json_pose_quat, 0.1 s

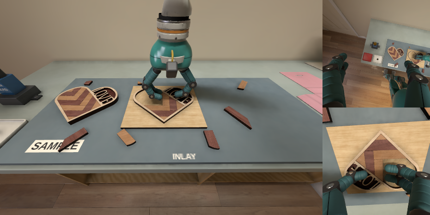R 432 -19 38, 0 1 -100, 0 100 1, 34, tips 0 -27 129, 12 25 131, -12 25 131. L 324 434 496, 41 7 -91, 17 -99 0, 126, tips 0 75 145, 12 -74 147, -12 -74 147. Base. Head 0 45. Camera 190 0 238, 71 0 -71, 0 -100 0
{"right": {"position": [0.432, -0.019, 0.038], "rotation": [0.000, 0.000, 1.000, 0.005], "gripper": 0.034, "thumb": [0.000, -0.027, 0.129], "index": [0.012, 0.025, 0.131], "middle": [-0.012, 0.025, 0.131]}, "left": {"position": [0.324, 0.434, 0.496], "rotation": [0.018, -0.974, -0.082, -0.210], "gripper": 0.126, "thumb": [0.000, 0.075, 0.145], "index": [0.012, -0.074, 0.147], "middle": [-0.012, -0.074, 0.147]}, "base": [0.000, 0.000, 0.000], "head": [0.000, 0.787]}

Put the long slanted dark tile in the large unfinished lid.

{"right": {"position": [0.423, -0.053, 0.053], "rotation": [0.059, -0.044, 0.997, 0.025], "gripper": 0.035, "thumb": [0.000, -0.027, 0.130]}, "left": {"position": [0.323, 0.433, 0.496]}, "head": [0.001, 0.785]}
